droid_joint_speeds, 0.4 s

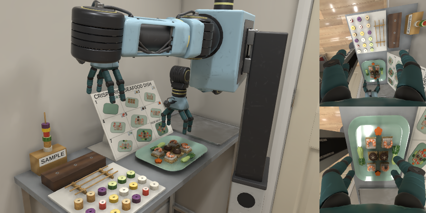R joints 11 34 -65 138 25 -107 90, 213 -75 150, 1 4 -100, 97 -24 0, 90, tips 19 -53 131, 19 53 131, -19 53 131, -19 -53 131. L joints 93 74 -85 136 -84 95 40, 341 241 345, 0 0 -100, 93 -36 0, 112, tips 19 66 131, 19 -66 131, -19 -66 131, -19 66 131. Torso joints 861. Base. Camera -134 899 560, 38 -87 -30, -91 -41 4

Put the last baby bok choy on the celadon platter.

done
